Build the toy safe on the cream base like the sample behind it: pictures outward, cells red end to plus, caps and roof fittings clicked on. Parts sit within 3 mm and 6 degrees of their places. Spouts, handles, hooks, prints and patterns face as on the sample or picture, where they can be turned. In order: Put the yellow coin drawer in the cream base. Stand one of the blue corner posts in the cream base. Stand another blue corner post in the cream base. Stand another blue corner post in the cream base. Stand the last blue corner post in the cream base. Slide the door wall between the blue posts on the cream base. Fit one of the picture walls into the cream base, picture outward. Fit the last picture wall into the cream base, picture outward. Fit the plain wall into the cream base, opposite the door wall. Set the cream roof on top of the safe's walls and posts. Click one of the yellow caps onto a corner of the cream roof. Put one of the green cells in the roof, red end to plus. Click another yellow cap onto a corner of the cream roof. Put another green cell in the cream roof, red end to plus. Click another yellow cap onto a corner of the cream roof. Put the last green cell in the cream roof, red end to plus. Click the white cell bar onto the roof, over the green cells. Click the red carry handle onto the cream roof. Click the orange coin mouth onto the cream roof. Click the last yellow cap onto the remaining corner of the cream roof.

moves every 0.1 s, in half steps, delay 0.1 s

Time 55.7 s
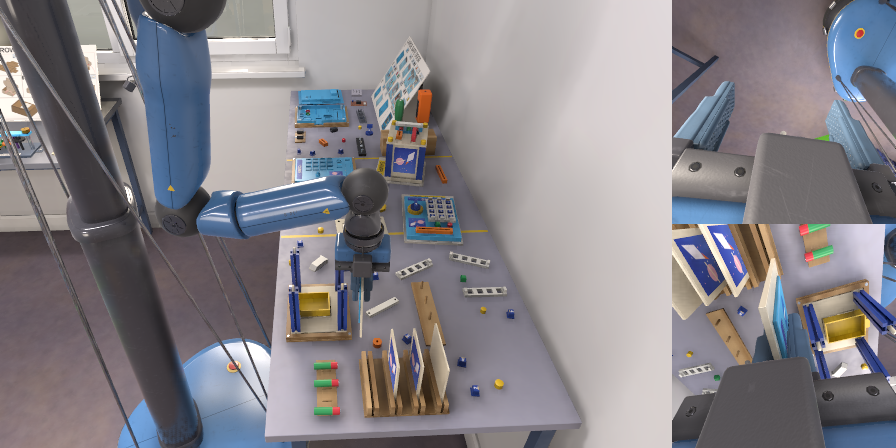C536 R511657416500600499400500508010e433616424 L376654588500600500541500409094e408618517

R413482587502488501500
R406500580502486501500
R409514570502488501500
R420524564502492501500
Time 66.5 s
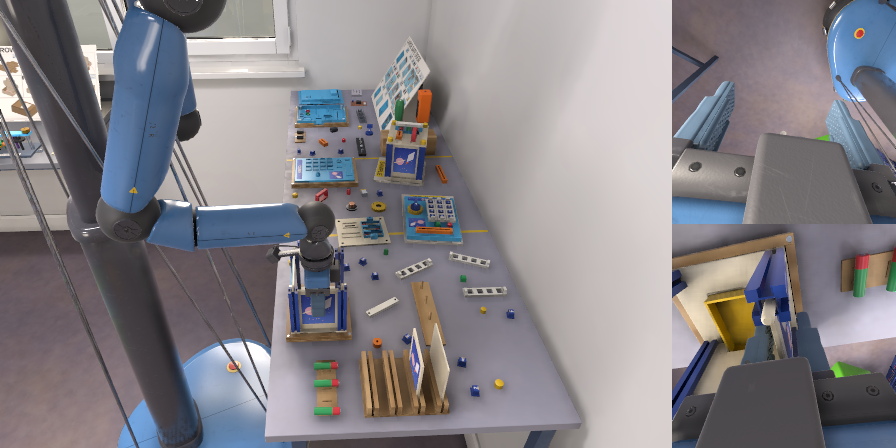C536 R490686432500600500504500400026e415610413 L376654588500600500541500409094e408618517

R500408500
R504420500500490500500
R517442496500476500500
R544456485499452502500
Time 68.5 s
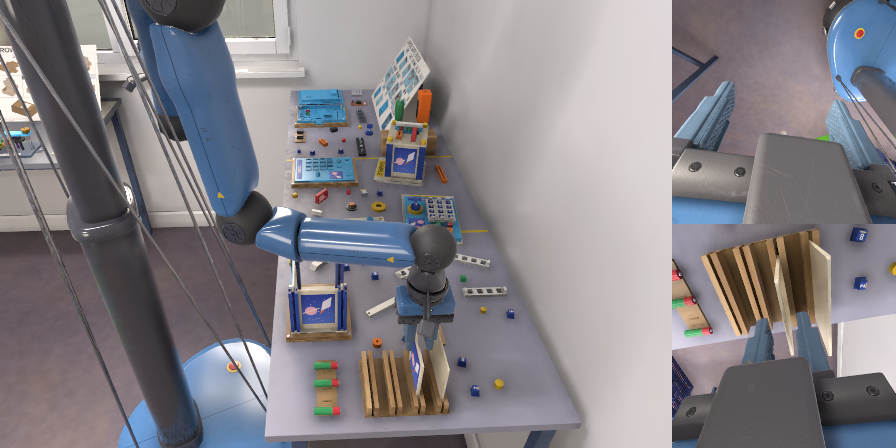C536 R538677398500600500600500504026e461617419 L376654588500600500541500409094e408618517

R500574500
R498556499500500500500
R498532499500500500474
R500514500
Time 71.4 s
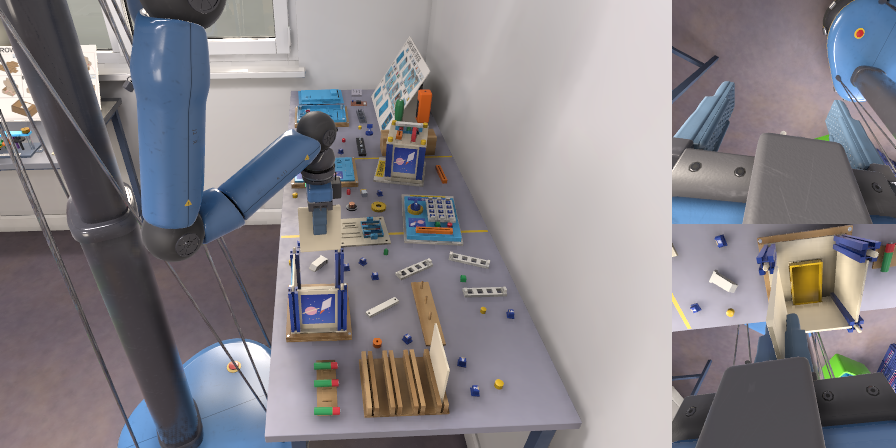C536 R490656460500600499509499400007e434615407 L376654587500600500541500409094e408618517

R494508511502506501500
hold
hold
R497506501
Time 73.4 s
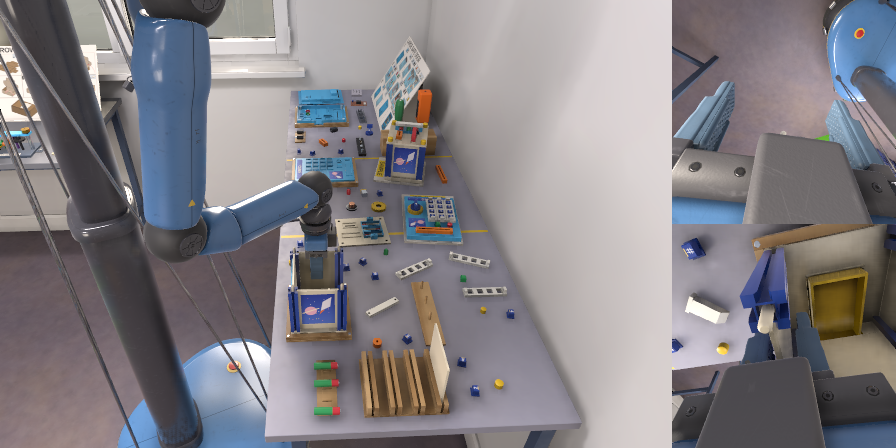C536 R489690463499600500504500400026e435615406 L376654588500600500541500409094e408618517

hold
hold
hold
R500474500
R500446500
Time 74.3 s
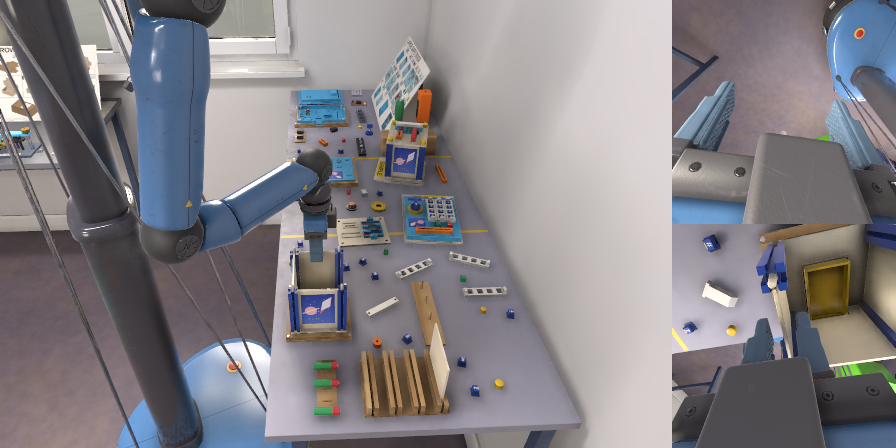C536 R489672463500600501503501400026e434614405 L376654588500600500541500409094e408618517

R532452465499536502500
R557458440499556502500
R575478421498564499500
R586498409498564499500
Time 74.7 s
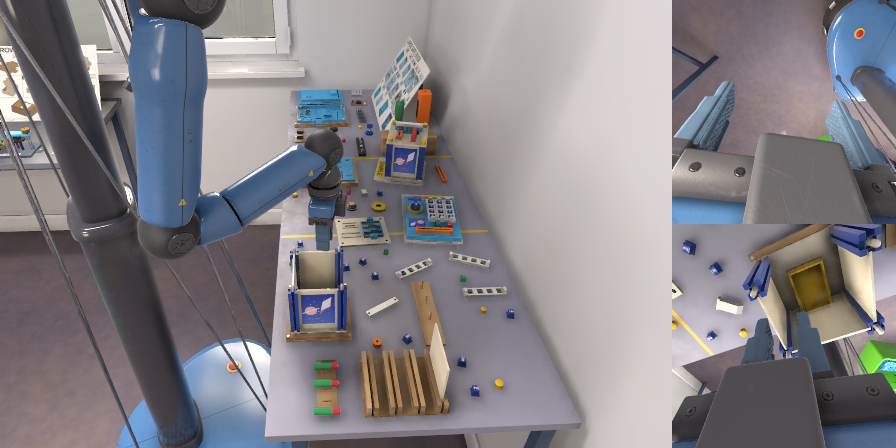C536 R496662456499600501478501402026e432615409 L376654588500600500541500409094e408618517

R590512404498562499500
R592518404498560499500
R591522402498560499500
R591524402496560499500
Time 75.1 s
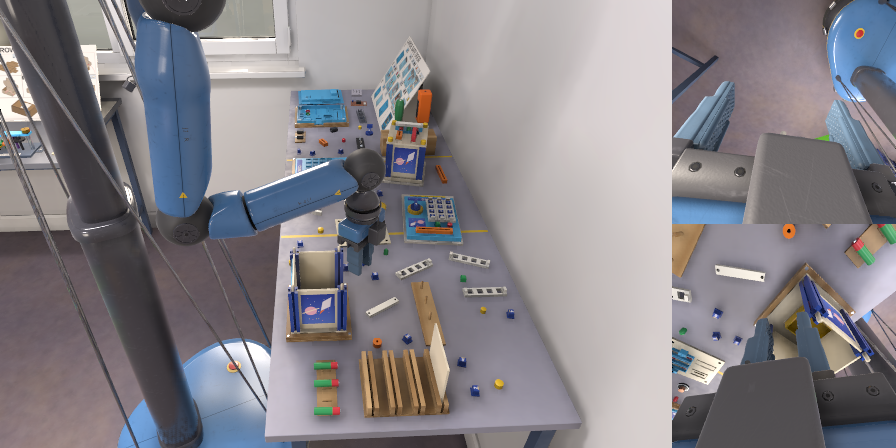C536 R515664436499600501436501423026e438617420 L376654588500600500541500409094e408618517

R590526404496560499500
R589526406498560499500
R587524407498562499500
R582522413498560499500
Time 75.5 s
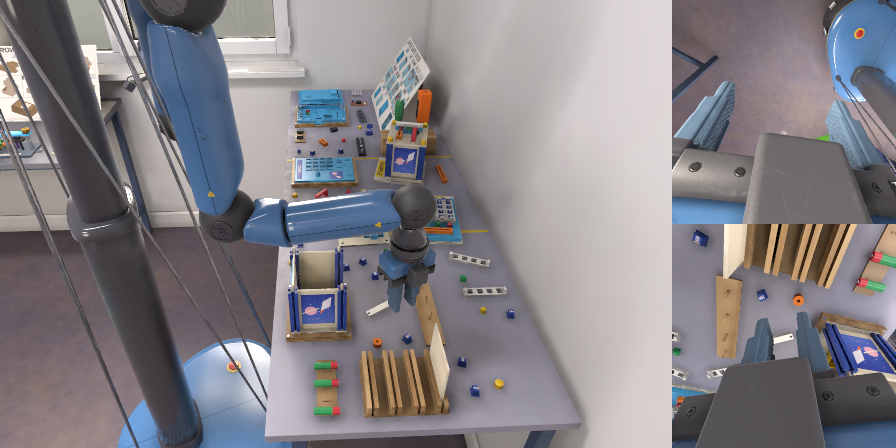C536 R534669414499600501408500460026e455618422 L376654588500600500541500409094e408618517

R565518431498546499500
R544512452498530499500
R522506476498516499500
hold
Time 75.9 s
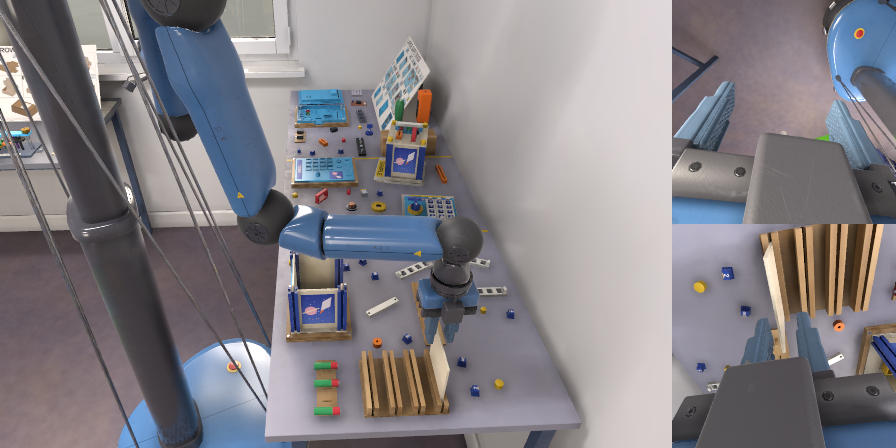C536 R549673399499600501400499494026e471615417 L376654587500600500541500409094e408618517

hold
hold
R502526501
R504554501
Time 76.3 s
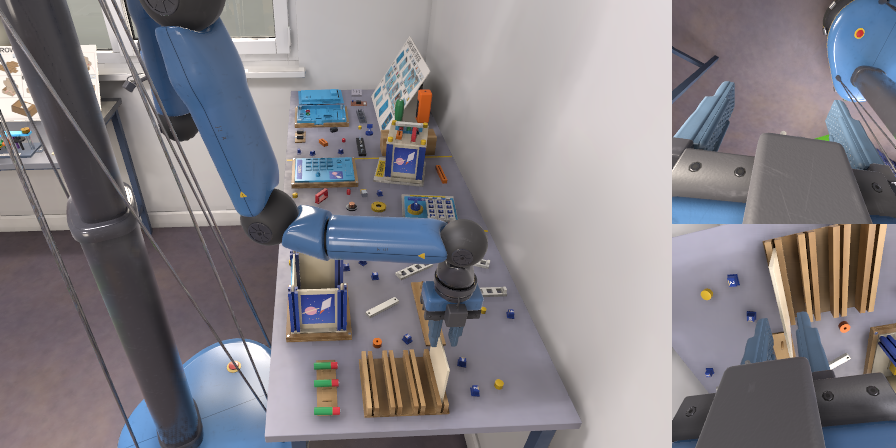C536 R549673398499600500400499496026e472615417 L376654588500600500541500409094e408618517

R502570501
R500574500
R497556501
R497532501501500498474
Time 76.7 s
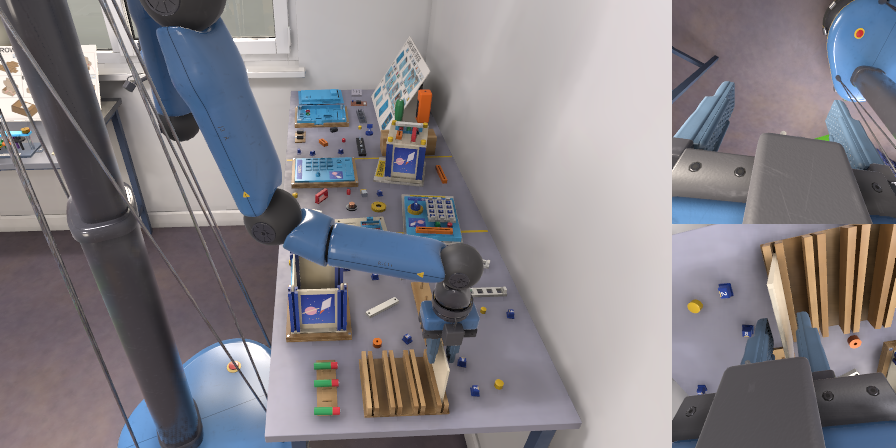C536 R549689398499600500400499496026e474615417 L376654587500600500541500409094e408618517

R500514500
R500506500
hold
hold
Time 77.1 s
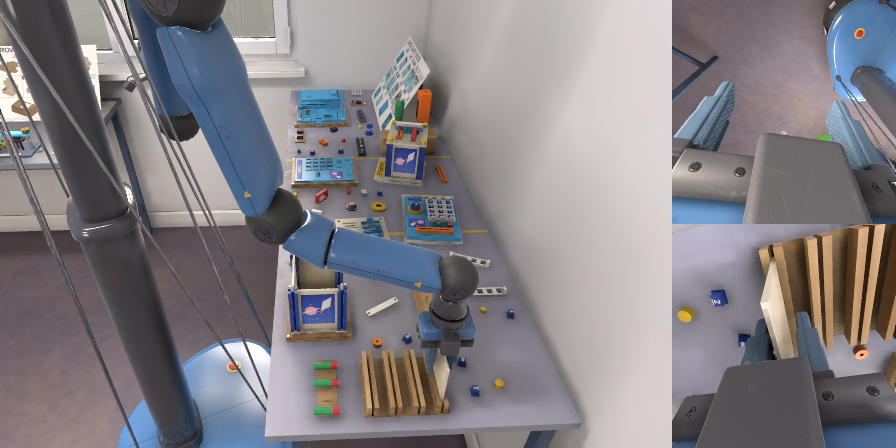C536 R549692399500600500400500496020e474614416 L376654588500600500541500409094e408618517

hold
hold
hold
hold
R500476500
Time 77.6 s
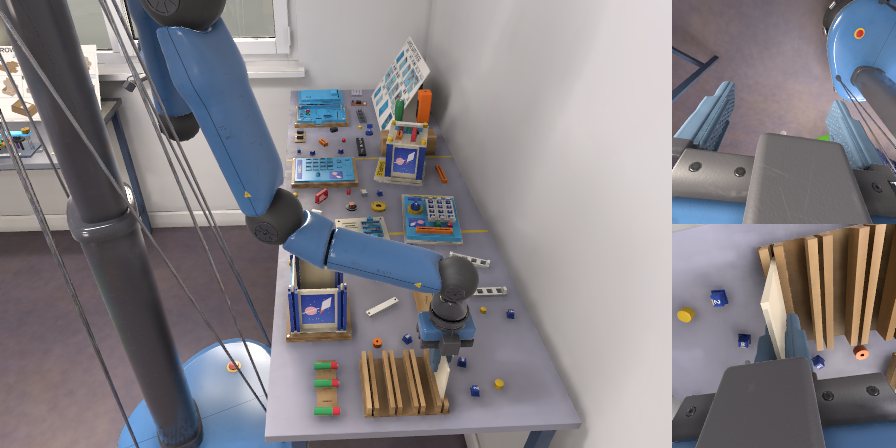C536 R549692399500600500400500496007e474614416 L376654587500600500541500409094e408618517

R500452500
R494434504
R486426514
R464428538
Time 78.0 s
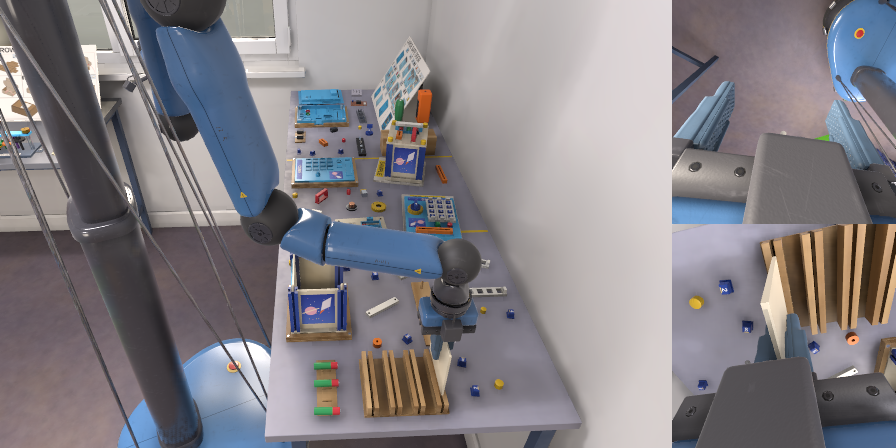C536 R549681399500600500400500496007e472615417 L376654587500600500541500409094e408618517

R442434562
R429444576
R422452582
R421458585
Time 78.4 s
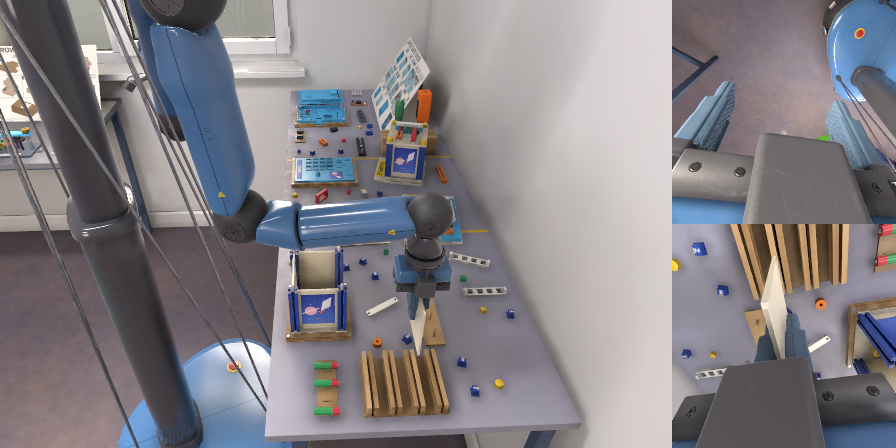C536 R536667413501600500400501496007e459617421 L376654588500600500541500409094e408618517

R421462585
R421466585
R420470587
R421478585
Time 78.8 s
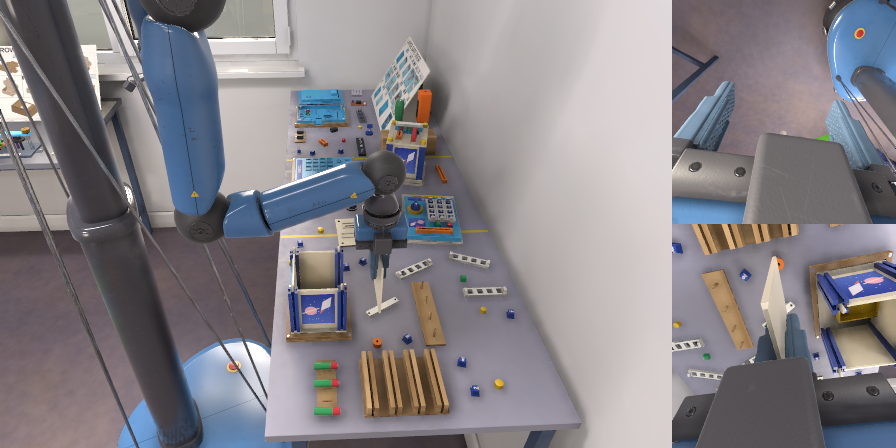C536 R516658434501600500400501496007e439617420 L376654588500600500541500409094e408618517

R425488579
R439498560
R457506539
R480506520
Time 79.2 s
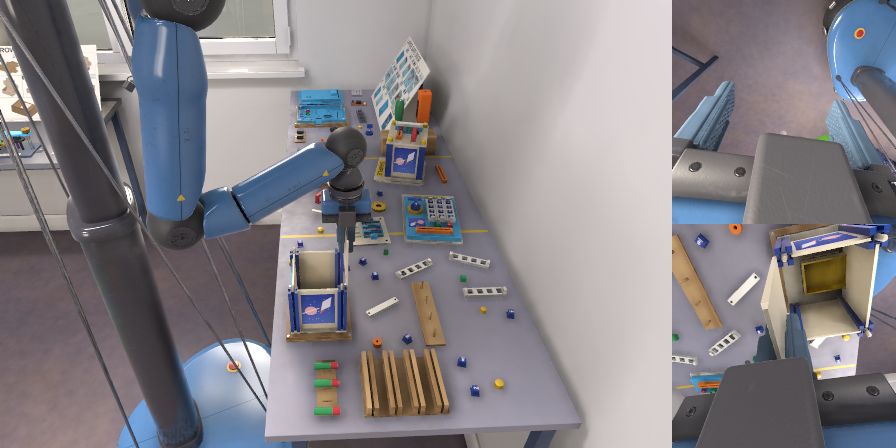C536 R504657447500600500400500496007e433616415 L376654588500600500541500409094e408618517

hold
R500500500
hold
R500502500
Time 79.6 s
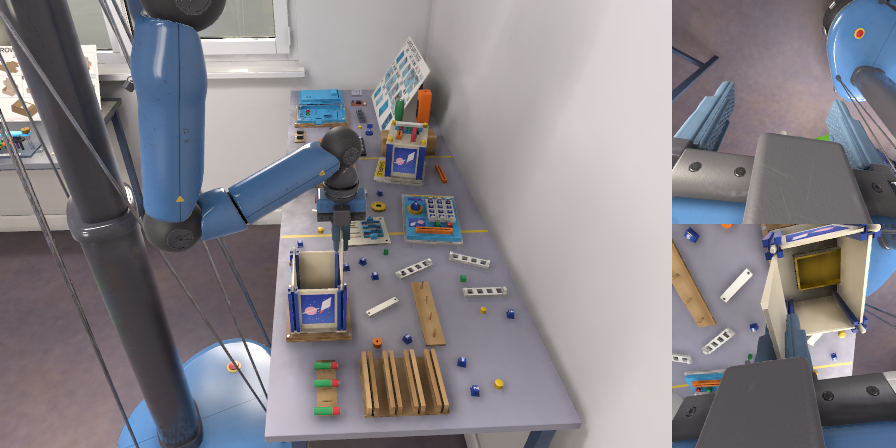C536 R502658448500600500400500496007e432615413 L376654587500600500541500409094e408618517

R499508502
R501516503
R502520501
R500522500
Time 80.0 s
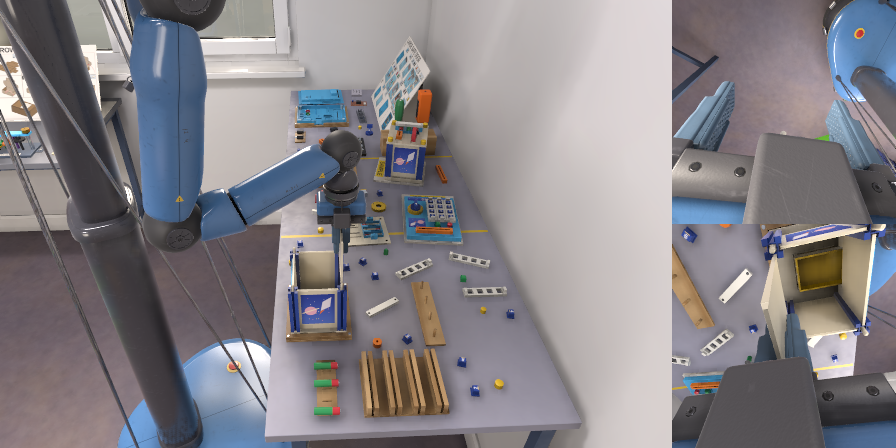C536 R502660448500600500400500496007e432615413 L376654588500600500541500409094e408618517

R500540500
R500560500
R500580500
R500590500
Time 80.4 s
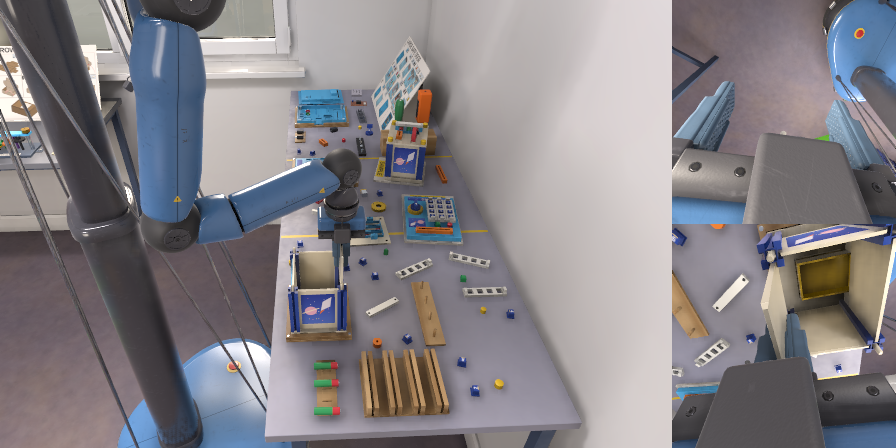C536 R503674448500600500400500496007e431615413 L376654587500600500541500409094e408618517

R500580500
R500562500
R500540500
R500522500501500498519
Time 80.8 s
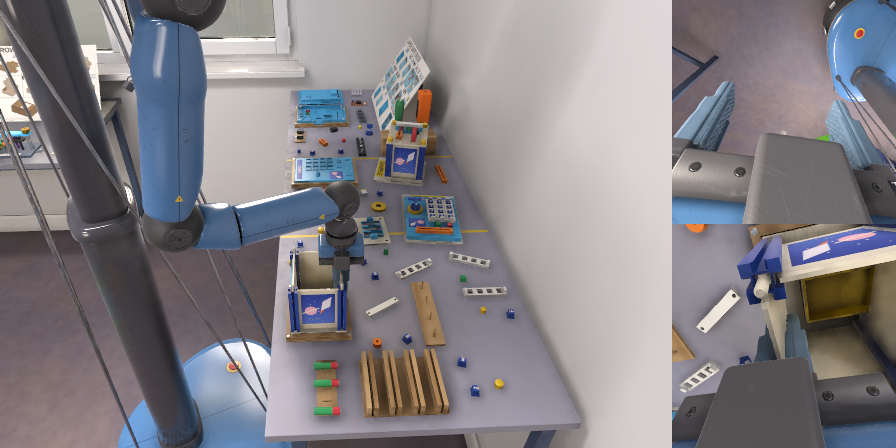C536 R502688448500600500400500496007e432615413 L376654588500600500541500409094e408618517

R500510500
hold
R500502500
hold
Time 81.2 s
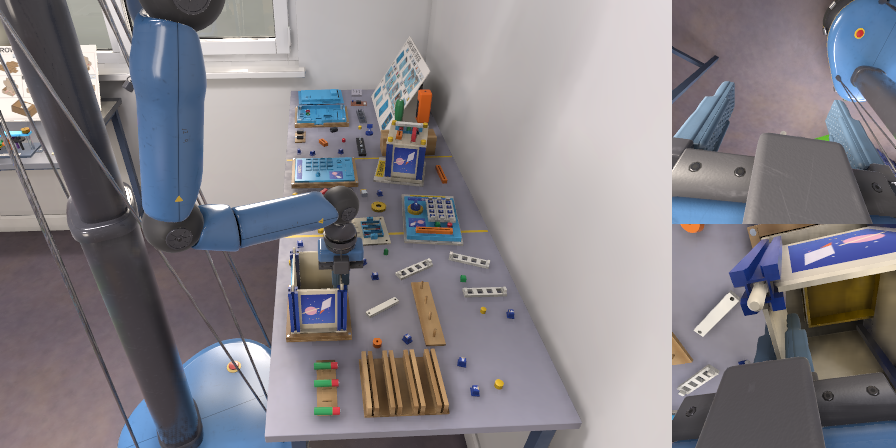C536 R502690448501600500400501496016e432615413 L376654588500600500541500409094e408618517

hold
hold
hold
hold
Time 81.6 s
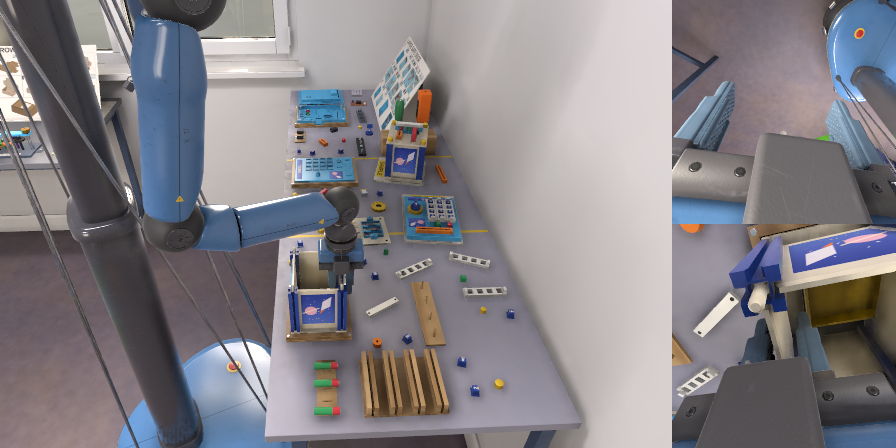C536 R503690448500600500400500496026e432615413 L376654588500600500541500409094e408618517

R500476500
R500450500
R500428500
R500414500
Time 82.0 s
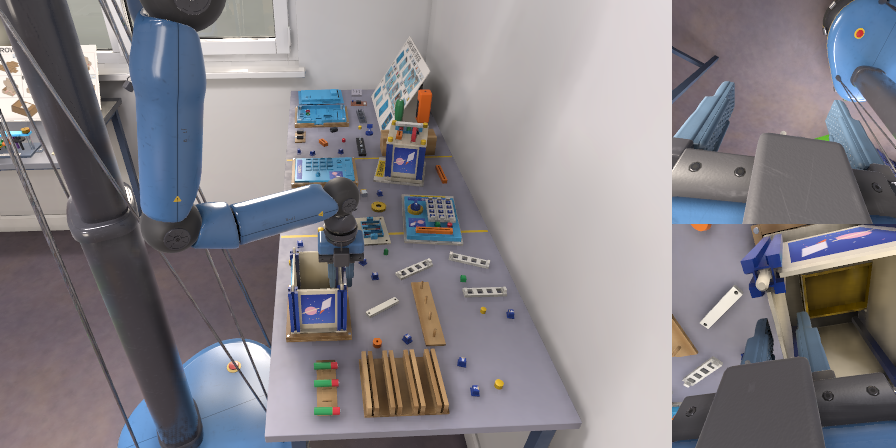C536 R503682448501600500400501496026e431615413 L376654588500600500541500409094e408618517

R500426500499502502500
R504444506499506502540
R518456526500514500540
R535466550500520500540
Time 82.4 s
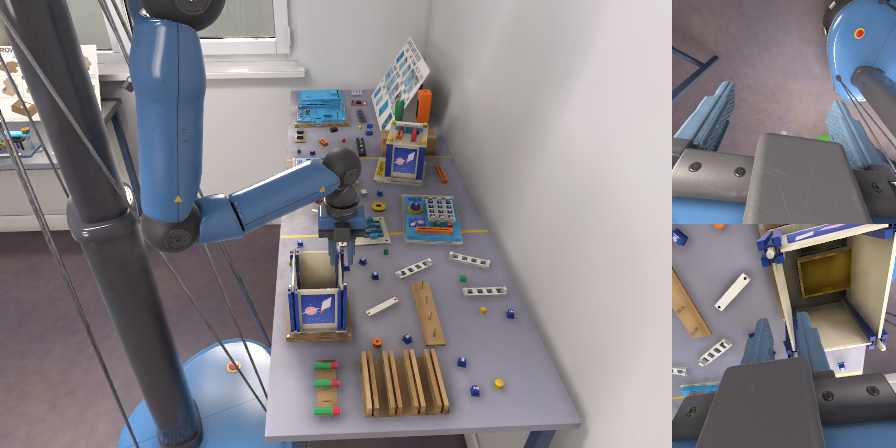C536 R503667450500600500400500500026e432615413 L376654587500600500541500409094e408618517

R553490574499518502540
R564514591499514502540
R568530596500510500527
R566542596
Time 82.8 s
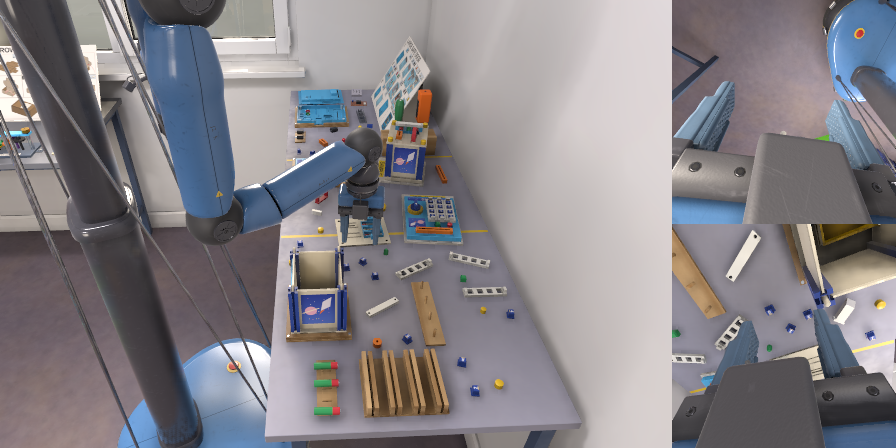C536 R515667467500600500401500513065e448618420 L376654587500600500541500409094e408618517

R565550593502504501500
R562552590
R559554587501504498500
R556556579501504498500
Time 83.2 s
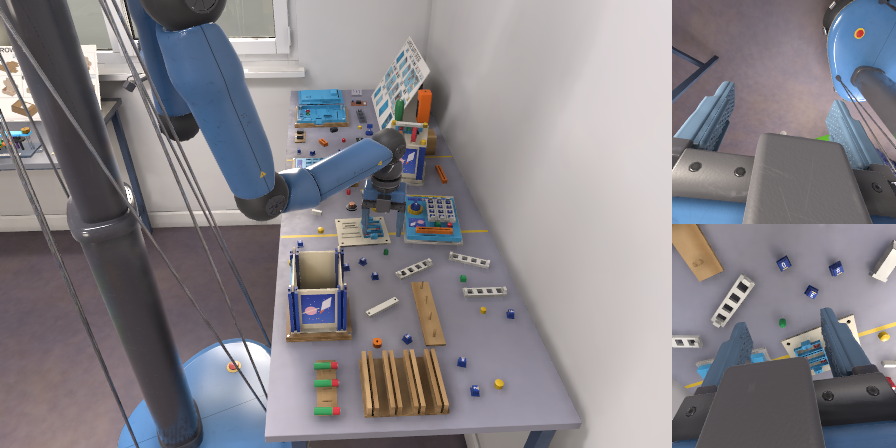C536 R530678487499600500401499516070e466615435 L376654588500600500541500409094e408618517

R543544561501504498500
R527528540
R513514518
R503504503
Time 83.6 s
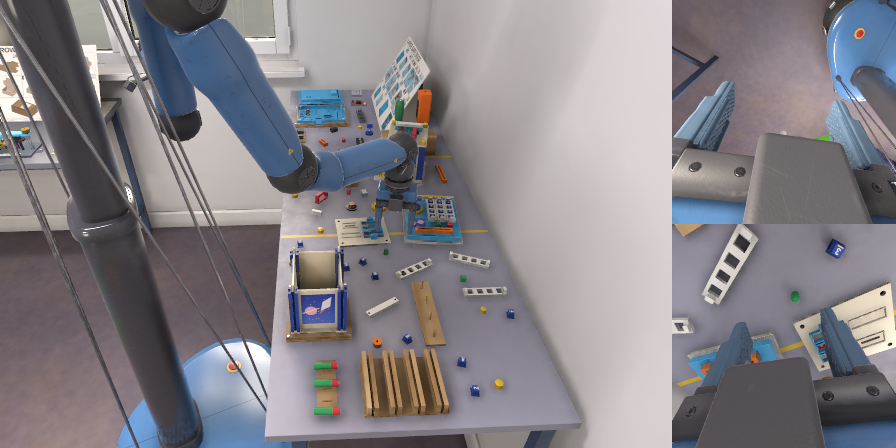C536 R538686499500600499402500518070e479609448 L376654588500600500541500409094e408618517

R499500497502500501500
hold
hold
hold
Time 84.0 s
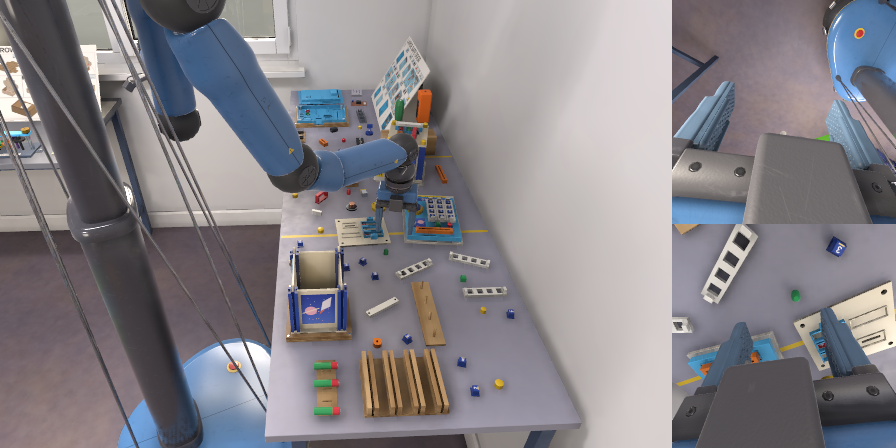C536 R538686499500600500402500518070e480609448 L376654587500600500541500409094e408618517

hold
R502502501
hold
hold
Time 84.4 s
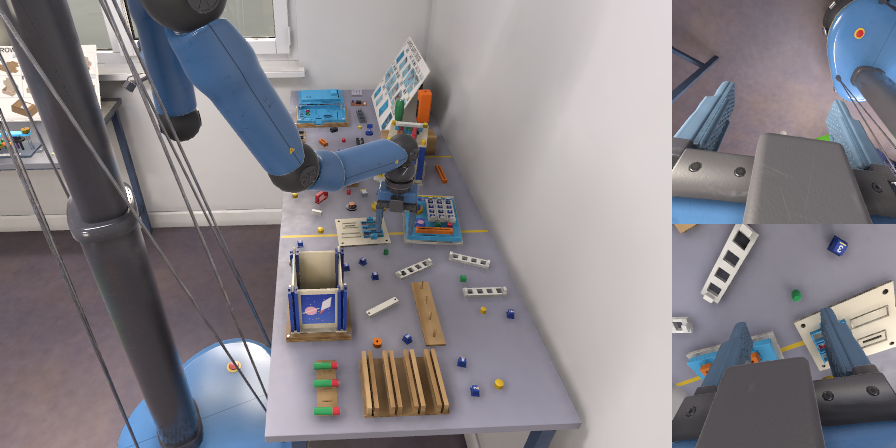C536 R538687500500600500402500518070e480609448 L376654588500600500541500409094e408618517

hold
B500500505
B499497518
B498493535
B498490550
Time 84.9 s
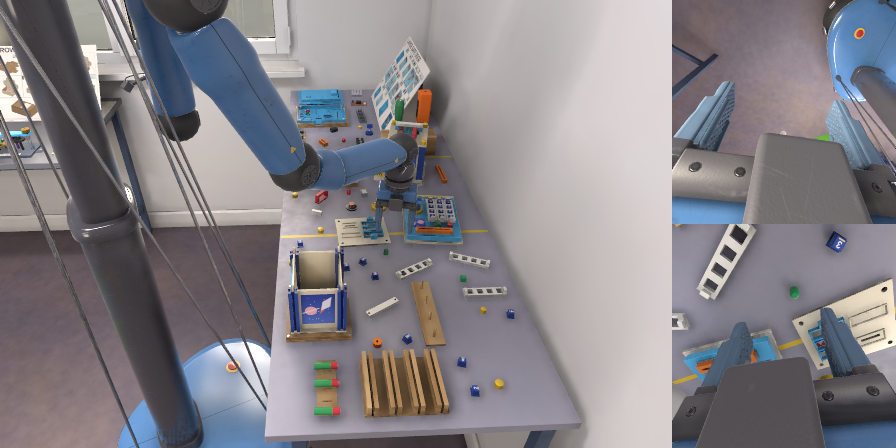C536 R537687504499600500401500515070e481609451 L372654586500600500544500410094e405618516

B498488559
B498488560
B498489555
B499491544
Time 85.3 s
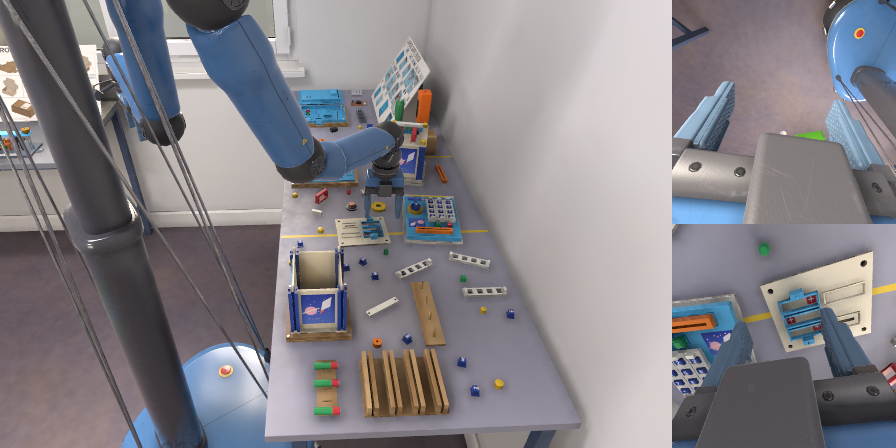C536 R529687520500600500400500497070e484609459 L352654571500600500559500420094e397618509

B499494527
hold
hold
hold
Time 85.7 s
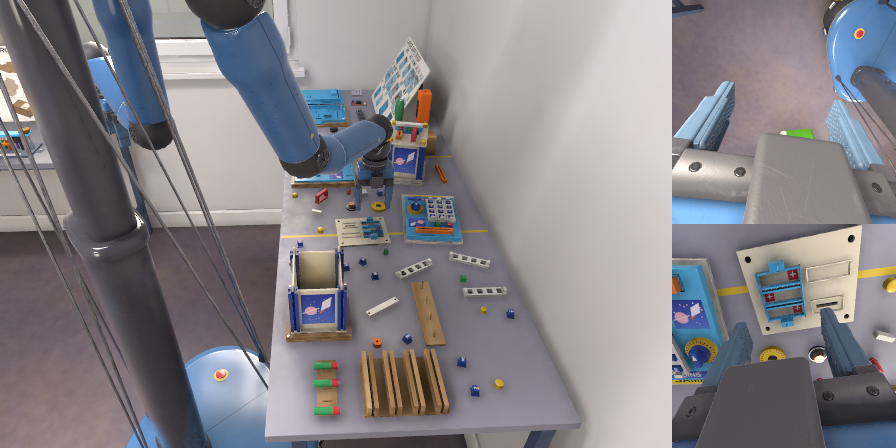C536 R526687526500600500400500490070e484609461 L346654565500600500565500424094e395618507

hold
hold
hold
R500502500 L501502498
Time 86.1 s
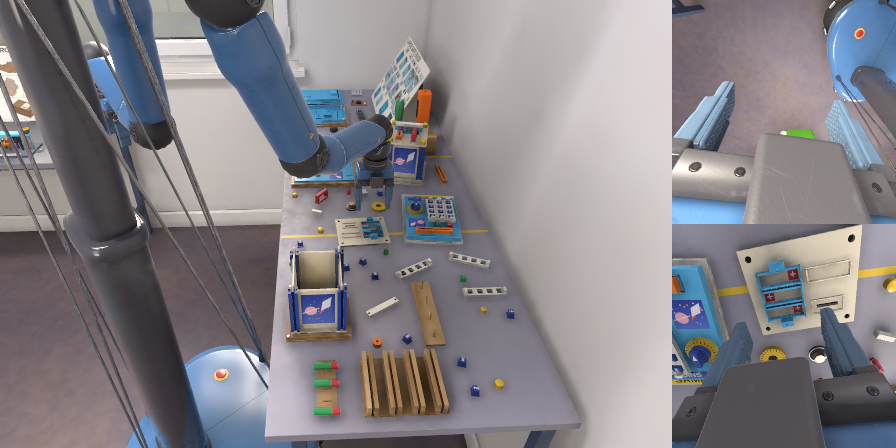C536 R526687526500600500400500490070e484609461 L346654566500600500565500424094e395618507

R500512500e500512500 L500512500e500512500
R500526500e500528500 L500526500e500528500
R500532500e498536499 L500532500e499536502
R500524500e500528500 L500524500e499528502
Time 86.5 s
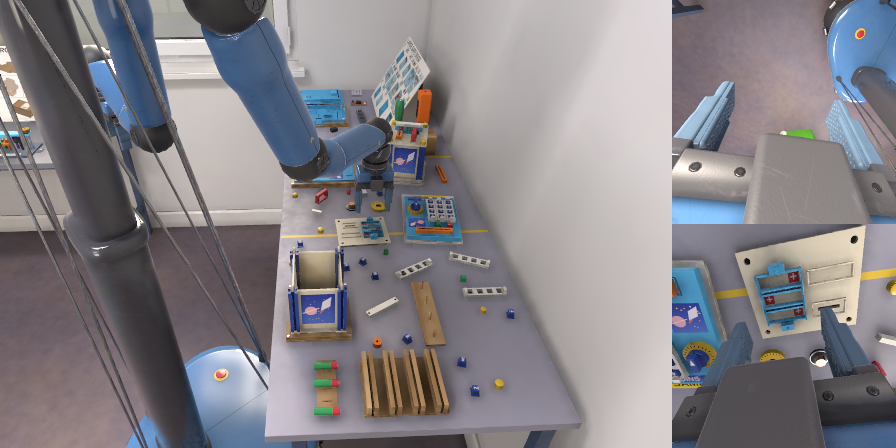C536 R526690526500600500400500490070e484612461 L346658565500600500565500424094e395620507

hold
hold
hold
hold
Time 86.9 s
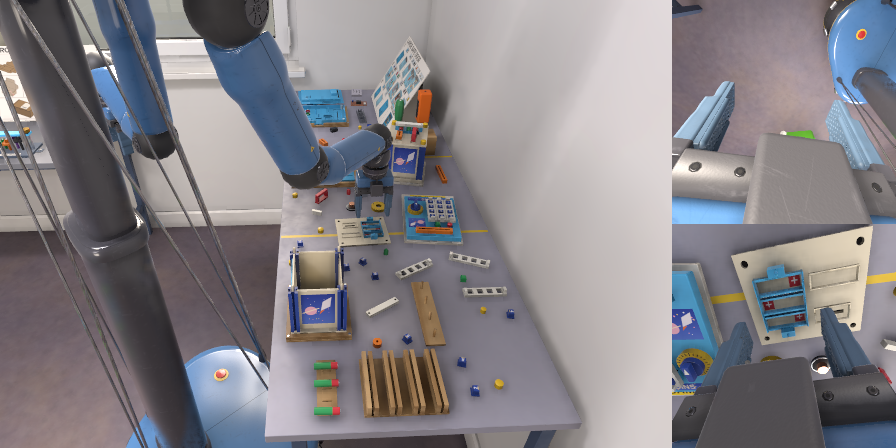C536 R526693526500600500400500490070e484615461 L346661566500600500565500424094e395624507

hold
R500518500
R502536501
R501544498
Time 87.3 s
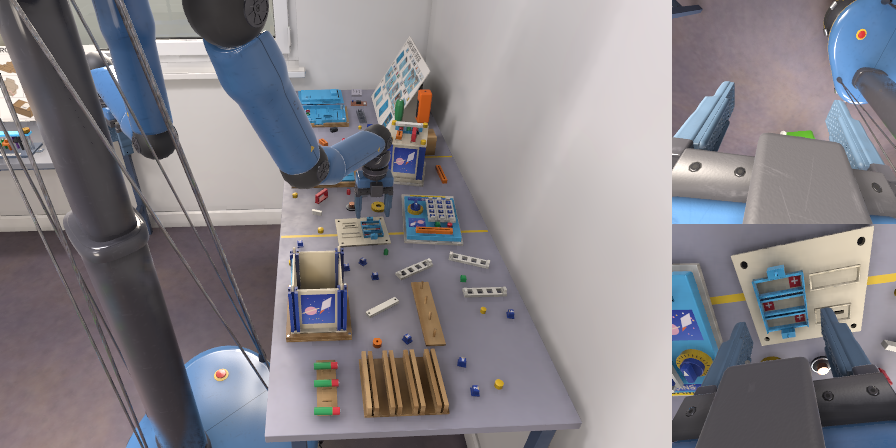C536 R526694526500600500400500490070e484615461 L346661565500600500565500424094e395624507

R500544500 L500500500
R500534500
R500520500501502498474
R500510500
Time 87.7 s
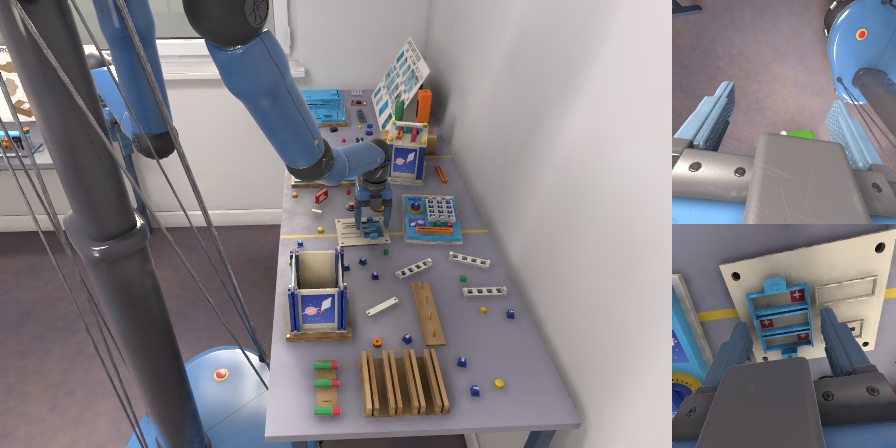C536 R526704526499600500400499490070e487613464 L346661566500600500565500424094e395624507

R500506500500500500500
hold
hold
hold
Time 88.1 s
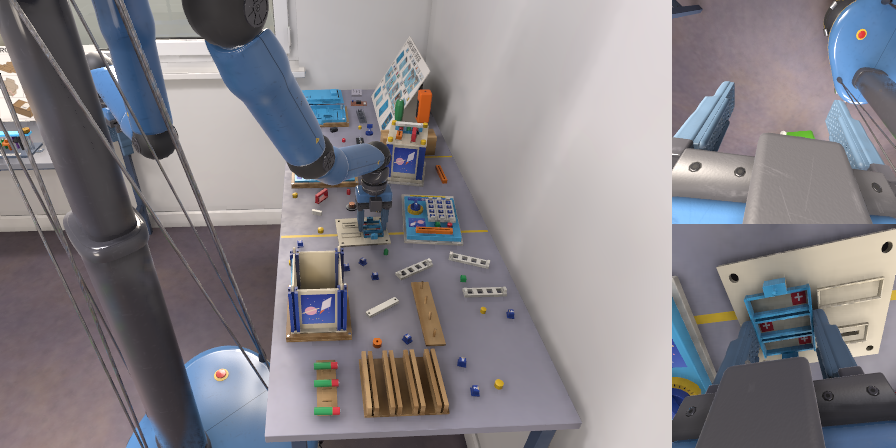C536 R526705526500600500400500491055e487612465 L346661565500600500565500424094e395624507

hold
R498474495500496500500
R493446489500492500500
R484428475500480500500
R473416460500466500500
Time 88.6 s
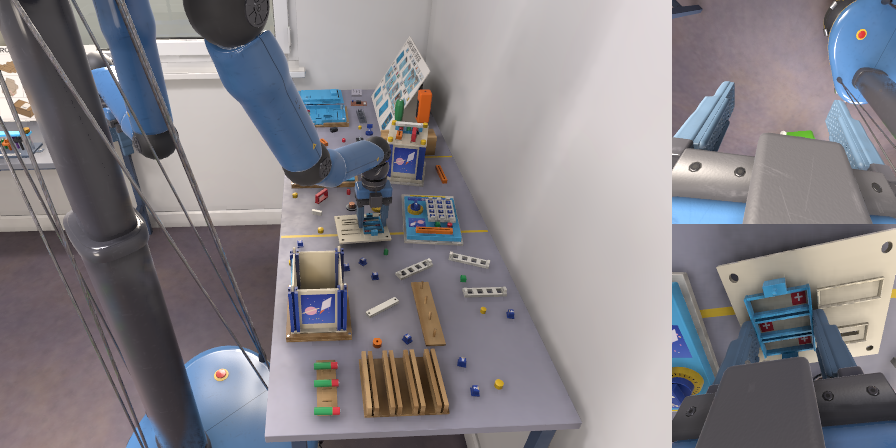C536 R525699525500600500401500488055e484615461 L346661566500600500565500424094e395624507

R465408446499456502500
R457402432499446502500
R451404421497440501500
R448412412498436499500
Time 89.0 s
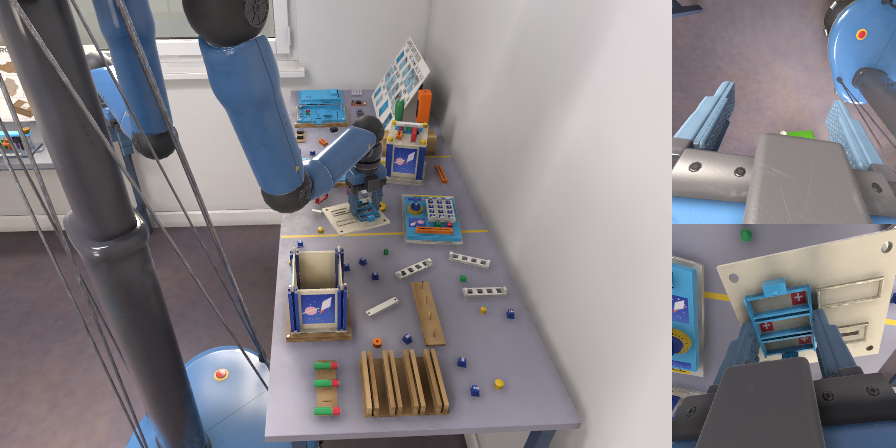C536 R517677511500600501412500452055e472622442 L346661566500600500565500424094e395624507

R445426402499436502500
R443444391499436502500
R441466384497436501500
R443486380498436499500
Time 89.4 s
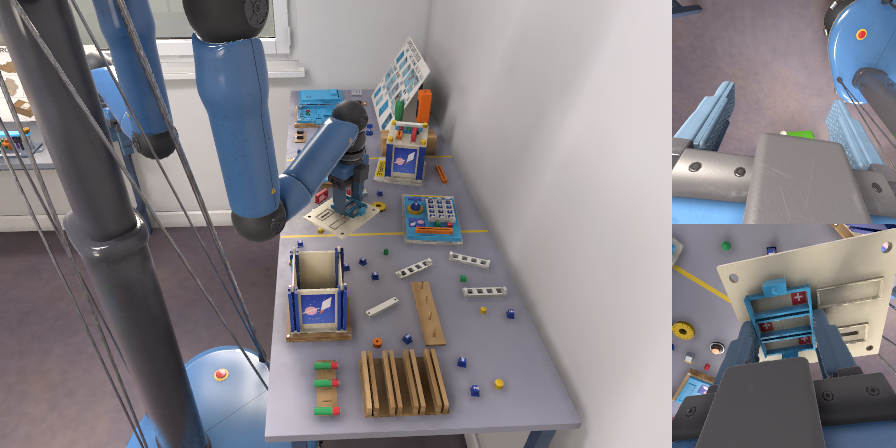C536 R505662489500600501445501416055e459624422 L346661566500600500565500424094e395624507

R444502378498438499500
R445510379497438501500
R455514398499446502500
R466516427500462500500
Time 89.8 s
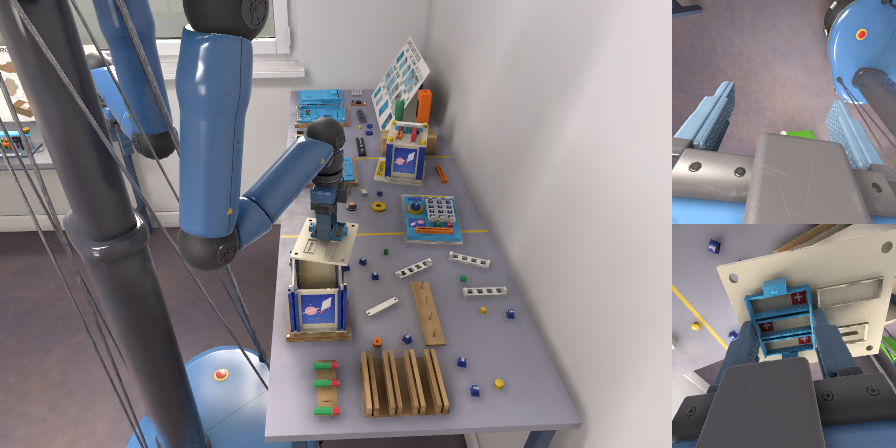C536 R493663463500600500490500401055e440617401 L346661565500600500565500424094e395624507

R480512458498478499500
R494504483
hold
R502500501
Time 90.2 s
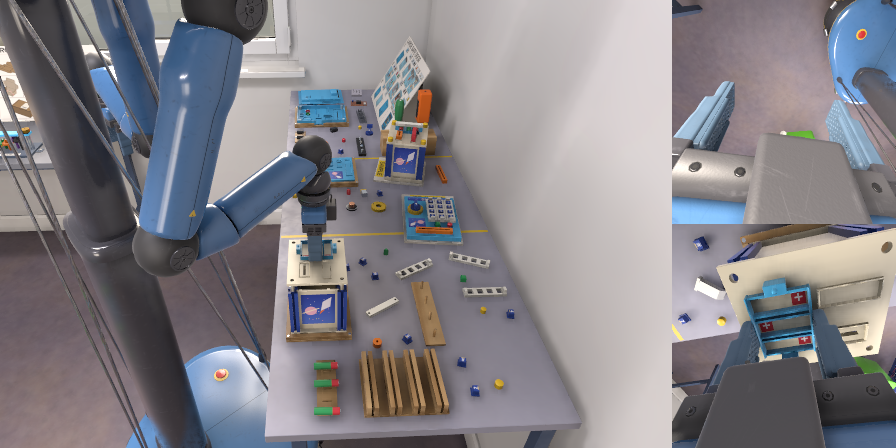C536 R489665454500600500504500400055e434614397 L345661565500600500565500424094e395624507

hold
hold
hold
hold
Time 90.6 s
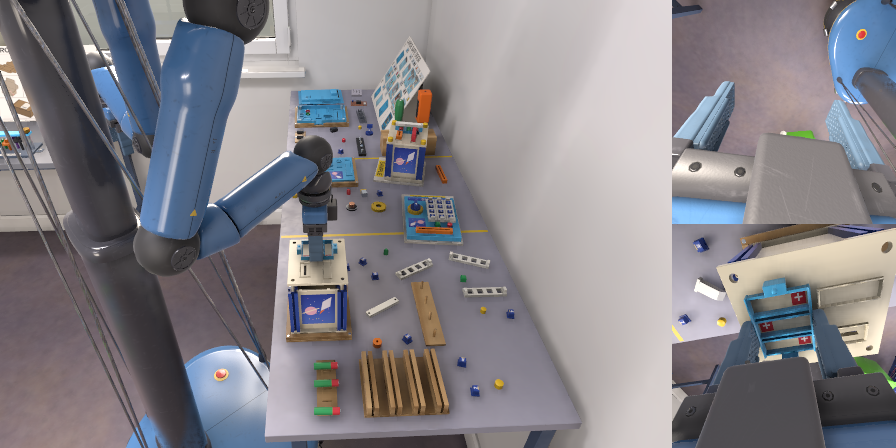C536 R489665455500600500504500400055e434614397 L346661566500600500565500424094e395624507

R501498498
hold
hold
hold
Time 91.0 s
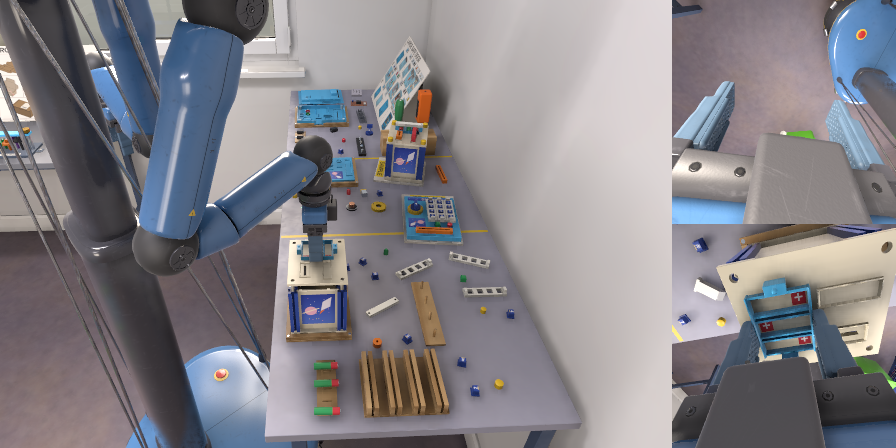C536 R489665454500600500503500400055e434614397 L346661566500600500565500424094e395624507

R497506501
R496514500
R498516499
R500516500
